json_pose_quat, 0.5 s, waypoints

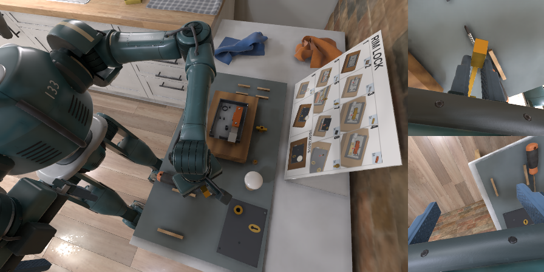R 330 -145 296, 0 1 -100, 0 100 1, 110. L 473 59 102, 1 0 -100, -53 -85 0, 16. Base. Camera 577 -42 656, -27 39 -88, 89 44 -7
{"right": {"position": [0.330, -0.145, 0.296], "rotation": [0.001, 0.000, 1.000, 0.005], "gripper": 0.110}, "left": {"position": [0.473, 0.059, 0.102], "rotation": [0.000, 0.962, -0.273, 0.006], "gripper": 0.016}, "base": [0.000, 0.000, 0.000]}

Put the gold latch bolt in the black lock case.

{"right": {"position": [0.329, -0.145, 0.296], "rotation": [0.001, 0.000, 1.000, 0.004]}, "left": {"position": [0.444, 0.208, 0.124], "rotation": [0.001, 0.823, -0.569, -0.002], "gripper": 0.000}}
